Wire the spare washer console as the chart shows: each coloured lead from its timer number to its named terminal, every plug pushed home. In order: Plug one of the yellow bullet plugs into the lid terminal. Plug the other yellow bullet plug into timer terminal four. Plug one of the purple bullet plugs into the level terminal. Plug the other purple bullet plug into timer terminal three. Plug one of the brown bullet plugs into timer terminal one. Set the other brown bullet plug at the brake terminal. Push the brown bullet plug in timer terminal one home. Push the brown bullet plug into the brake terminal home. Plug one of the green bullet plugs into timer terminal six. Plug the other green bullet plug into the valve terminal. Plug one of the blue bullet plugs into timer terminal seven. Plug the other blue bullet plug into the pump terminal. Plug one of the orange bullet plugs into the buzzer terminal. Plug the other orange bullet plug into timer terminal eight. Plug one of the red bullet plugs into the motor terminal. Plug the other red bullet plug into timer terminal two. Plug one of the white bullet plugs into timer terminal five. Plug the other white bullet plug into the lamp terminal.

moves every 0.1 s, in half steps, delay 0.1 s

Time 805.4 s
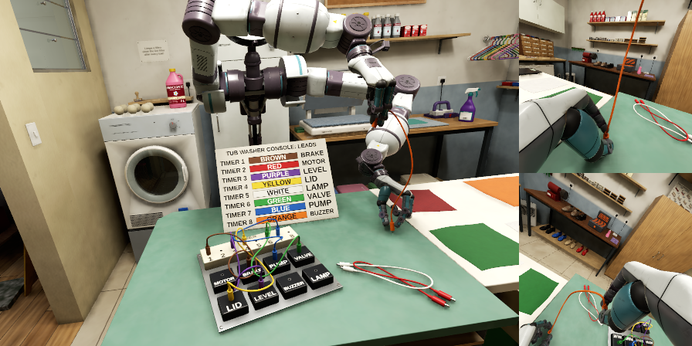C521 R578539445504600501511500401000t520544653i526570655m509556579e459464491 L598627454466574442423514563004t522460653i524426655m509446593e658538580

Lt500497500i501505500
Lt499500500i500501500
Lt501492498i501508497m500500498
Lt501485495i502515494m500501496
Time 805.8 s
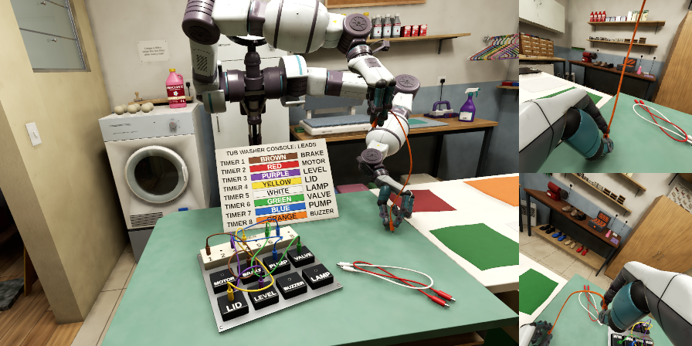C521 R577539445504600501511500401000t520544653i526570655m509556579e459464491 L598627454466574442423514563001t521459653i525429655m509446593e658538581

Lt502480493i503519492
Lm500500496
Lm500500496
Lm500500496
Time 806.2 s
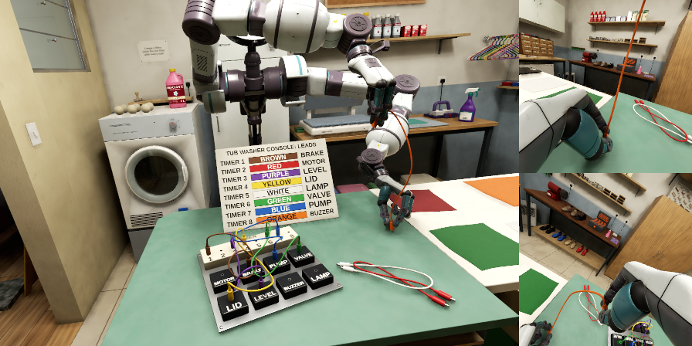C521 R577539445504600501511500401000t520544653i526570655m509556579e459464491 L599627454466574442423514563000t521457652i524430654m509447588e658538581

Lm500500496
hold
Lt503482494m500500496
hold
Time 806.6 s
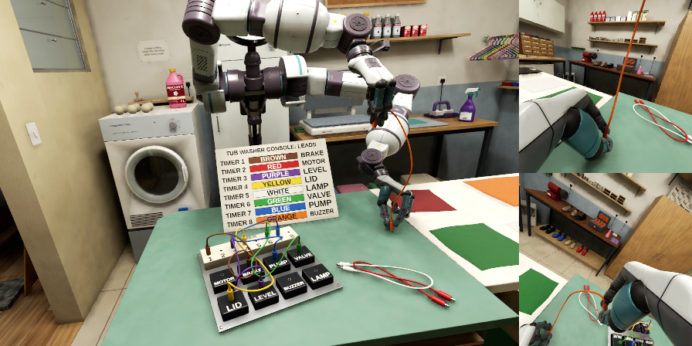C521 R577539445504600501511500401000t520544653i526570655m509556579e459464491 L598627454466574442423514563000t521456652i524430654m509446583e658538581

hold
R490506491500500498500 L500496500m500499498
R477514483500500496500 L500490500
R456528468501500490500 L500482500
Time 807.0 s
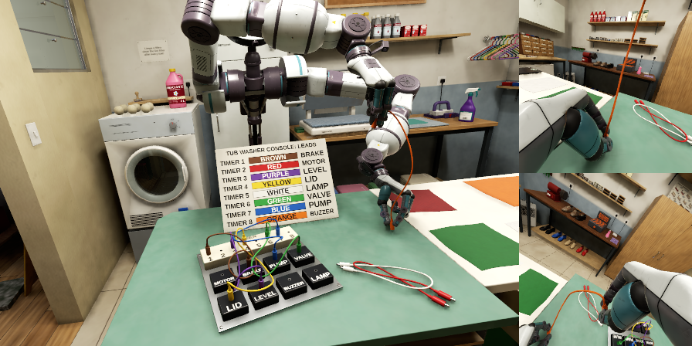C521 R576540444505600500511500401000t520544653i526570655m509556579e458465490 L599627454466574442423514563000t521456652i524430654m509446580e658538581

R436538453501500486500e425524478 L498470498m500498499
R421546442503500484500e409532475 L496454498e505478510
R417548439503500482500e401540477 L496436498e507472516
R415552439503500482500e399548479 L496420496500502500500e507470520
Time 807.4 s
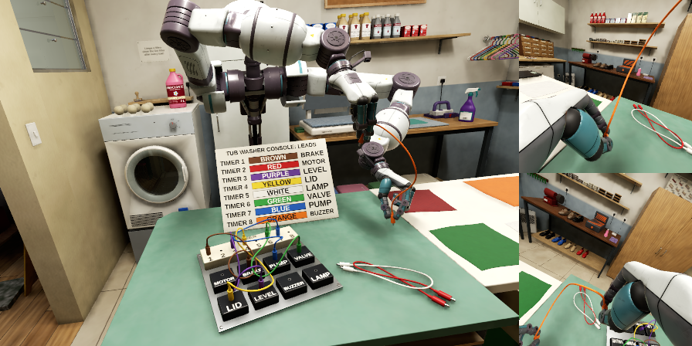C521 R563548433514599502511500401000t520544653i526570655m509556579e444470486 L598619453466574442423514563000t521456652i524430654m509444579e659535583

R417552439501500482500e403548485 L490410491502506500500
R419554442501502482500 L481408479504512500500
R419554440503502482500t505521493 L472414466506516498500
R417560437503500482500e412562495 L459428452508522498500
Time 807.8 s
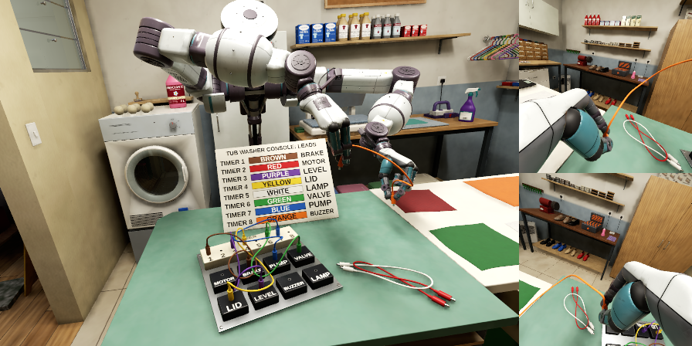C521 R546559421527596502510500401000t520544653i526570655m509556579e423480482 L595600450462575445427513567000t521456652i524430654m509444579e660528586

R419562438501500482500e420558500 L447440437508530498500
R421564440501500484500e428560502 L440458429508534498500
R425566444501500484500e434562504 L436474424510536497500
R427568446501502484500e444560505 L432486420510538497500
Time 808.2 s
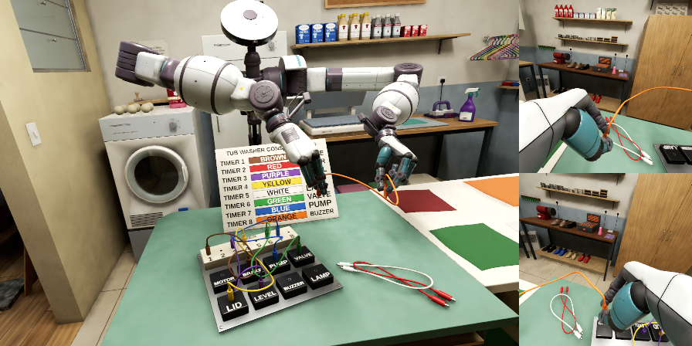C521 R529573408538592504511500401000t521544653i526570655m509556579e406493482 L583589437453579460444509583000t521456652i524430654m509444579e658524576

R429574448501502484500 L430494420510538497500
R435580450501500484500 L430502422510538495500
R440586455501500486500e470566504 L430504422508538494500e444450391
R454594465501502490500e484562501 L436508428508534494500
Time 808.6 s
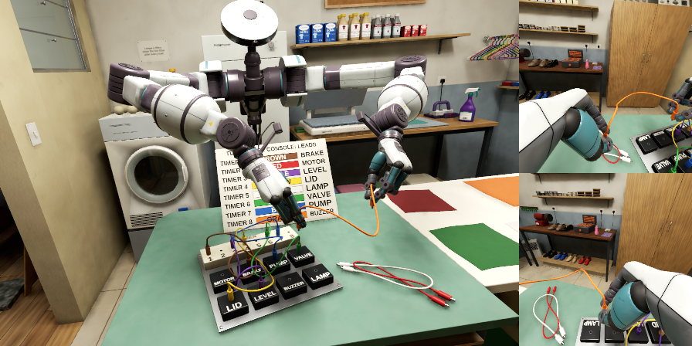C521 R513592396549587505511500401000t521544653i526570655m509556579e394511483 L565588419447583483474503597000t521456652i524430654m509444579e647514548

R465598476500502492500e494562500 L447512439506528494500
R483590489e502558498 L468520462504518496500
R496568496e508546496 L487518483500508498500
R504548502 L498514498
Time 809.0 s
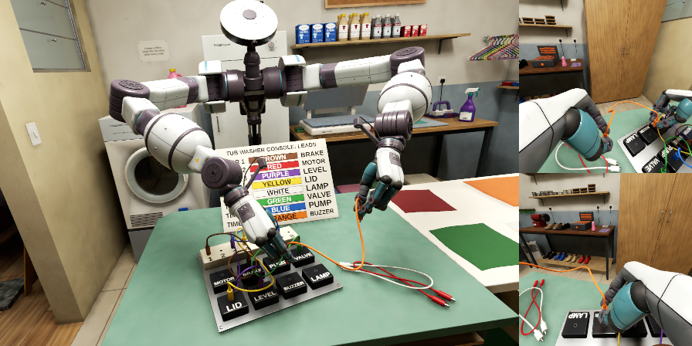C521 R508609392553585506510500401000t521544653i526570655m509556579e393520483 L557591410447585494488500599000t521456652i524430654m509444579e638510535

R504534502
R500518500
R498514500
hold
